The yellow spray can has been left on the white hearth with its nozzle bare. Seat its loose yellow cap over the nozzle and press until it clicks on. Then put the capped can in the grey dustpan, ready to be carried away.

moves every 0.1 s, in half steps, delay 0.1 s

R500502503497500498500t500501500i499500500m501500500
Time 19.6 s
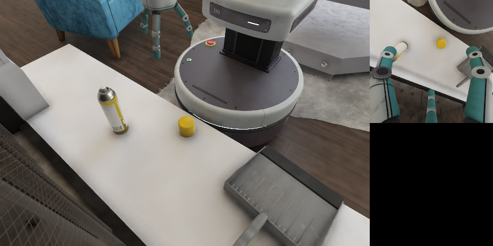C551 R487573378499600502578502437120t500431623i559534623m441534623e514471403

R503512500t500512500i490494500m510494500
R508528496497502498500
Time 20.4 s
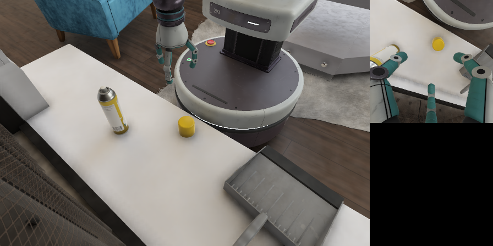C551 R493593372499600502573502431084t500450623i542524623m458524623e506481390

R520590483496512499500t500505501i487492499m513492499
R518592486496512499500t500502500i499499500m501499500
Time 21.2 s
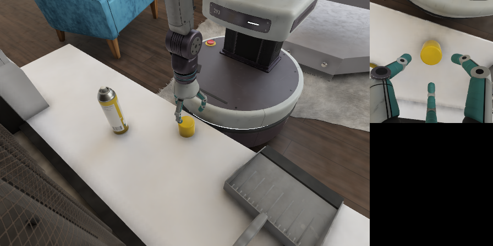C551 R499627367499600501559502419075t500456623i538522623m462522623e499511369

R500518503
hold
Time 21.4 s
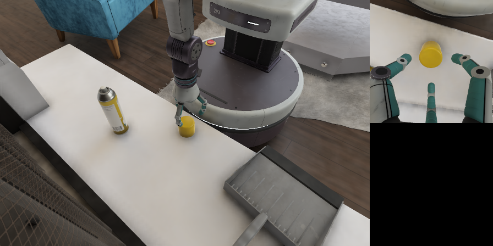C551 R499630367499600501558501418076t500456623i539522623m461522623e498515368

hold
hold
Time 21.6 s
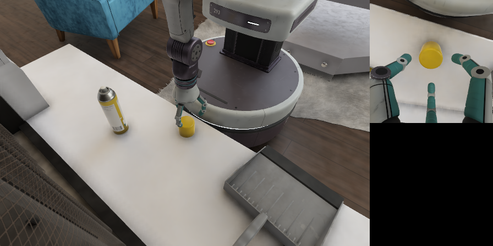C551 R499630367499600501558501418076t500456623i539522623m461522623e498516368

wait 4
R499520504
R496542505
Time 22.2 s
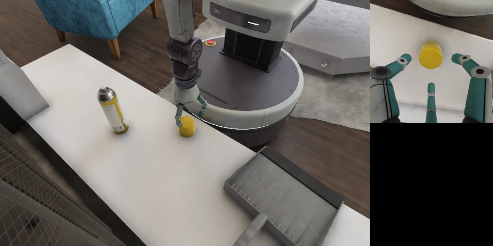C551 R499630367499600501558501418076t500456623i539522623m461522623e498516368

R498558503497502498500
R499562502
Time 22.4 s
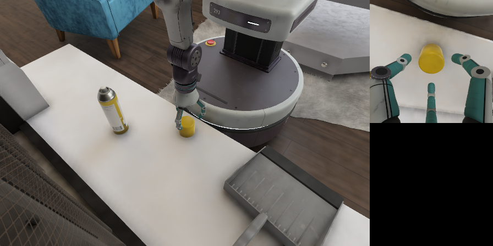C551 R499636367499600501558501418076t500456623i539522623m461522623e497520367

R500554503
R500538503
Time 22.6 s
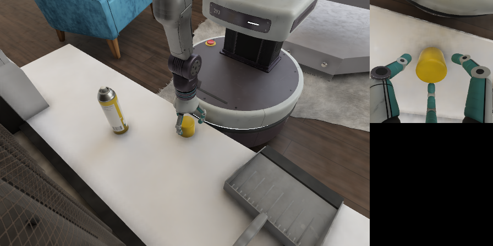C551 R499642367499600501557501418076t500456623i539522623m461522623e497526366

R500518503
R499506502
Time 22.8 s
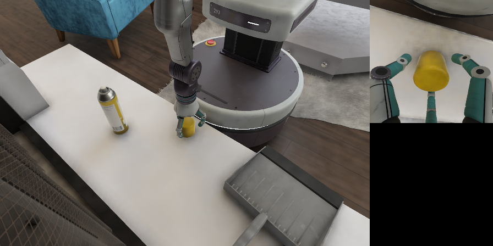C551 R499646367499600501557501418076t500456623i539522623m461522623e496531366

hold
hold
Rt500506500i495497500m505497500
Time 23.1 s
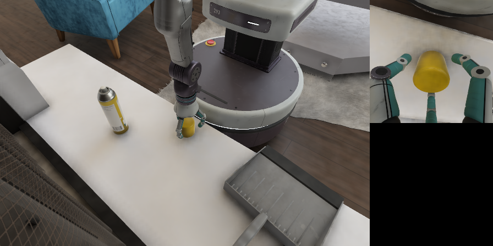C551 R499646367499600501557501418076t500456623i539522623m461522623e496531366

Rt500512500i489494500m511494500
Rt500512500i489494500m511494500
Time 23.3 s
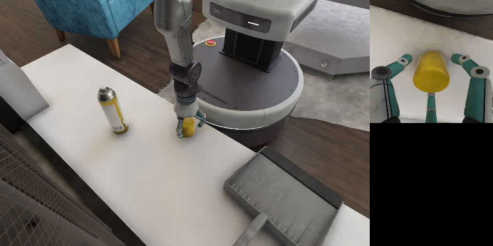C551 R499646367499600501557501418070t500459623i536521623m463521623e496531366

Rt500512500i490494500m510494500
Rt500505499i495497499m505497499
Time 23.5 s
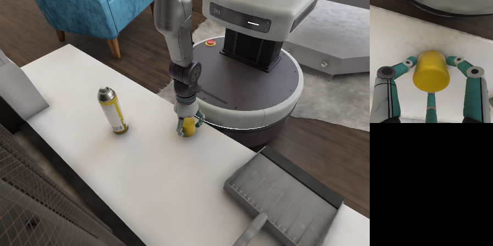C551 R499646367499600501557501418055t500467623i530517623m470517623e496531366

Rt500516495i480489493m520489493
Rt500527488i467481482m533481482
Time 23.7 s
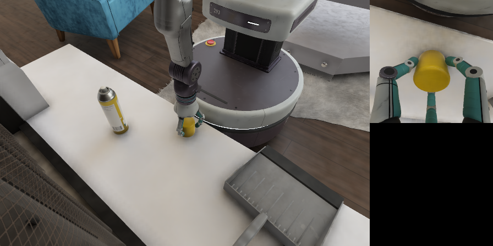C551 R499646367499600501557501418053t500468624i529517623m471517623e496531366

Rt500532484i462478475m538478475
Ri463479476m537479476
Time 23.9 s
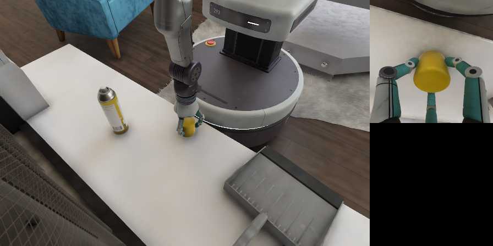C551 R499646367499600501557501418049t500470623i527516622m473516622e496531366

Rt500530485
Rm536480477
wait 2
R499480502
